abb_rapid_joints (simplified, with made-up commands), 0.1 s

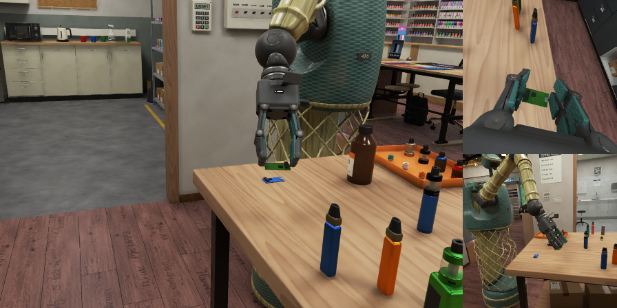R joints 128 10 -36 99 110 -25 75, 796 -654 122, 58 -22 -78, -36 -93 0, 48. Torso joints 691. Camera 1450 -1013 356, -88 36 -30, 37 93 3
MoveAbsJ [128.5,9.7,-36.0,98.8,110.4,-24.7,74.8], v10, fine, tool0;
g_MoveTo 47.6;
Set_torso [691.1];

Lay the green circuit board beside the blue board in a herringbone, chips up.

MoveAbsJ [128.8,6.7,-36.6,101.8,115.4,-20.2,78.8], v150, fine, tool0;
g_MoveTo 42.3;
